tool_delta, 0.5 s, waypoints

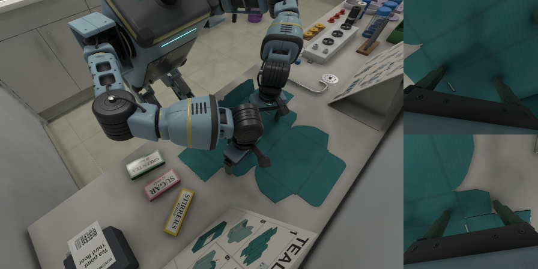R 97 575 307, 3 100 5, -72 6 -70, 100. L 198 580 479, 0 100 -1, -99 0 -11, 110. Base. Camera 595, -4 81 58, 100 5 0

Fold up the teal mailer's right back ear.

R502500511500500500500 L498500518500499501501 B500500500
